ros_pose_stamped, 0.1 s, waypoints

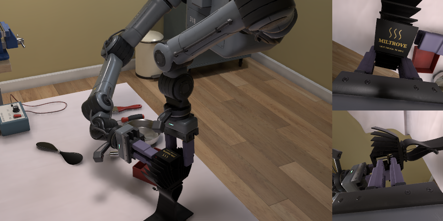R 382 244 943, -32 95 2, -7 0 -100, 16. L 319 286 954, -4 11 -99, 32 -94 -12, 49. Base. Camera 777 1084 1623, -40 -77 -50, -89 45 2
right_pose: {position: {x: 0.3819, y: 0.2436, z: 0.9427}, orientation: {x: -0.694, y: -0.093, z: 0.140, w: 0.700}}
right_gripper: {position: 0.0160}
left_pose: {position: {x: 0.3191, y: 0.2859, z: 0.9542}, orientation: {x: -0.985, y: -0.165, z: 0.011, w: 0.057}}
left_gripper: {position: 0.0489}
base: {forward: 0.0000, left: 0.0000, turn_left: 0.000}

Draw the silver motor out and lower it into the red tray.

right_pose: {position: {x: 0.3748, y: 0.2651, z: 0.9427}, orientation: {x: -0.695, y: -0.096, z: 0.136, w: 0.699}}
left_pose: {position: {x: 0.3196, y: 0.2858, z: 0.9543}, orientation: {x: -0.984, y: -0.165, z: 0.010, w: 0.063}}
left_gripper: {position: 0.0389}
base: {forward: 0.0002, left: -0.0003, turn_left: 0.000}
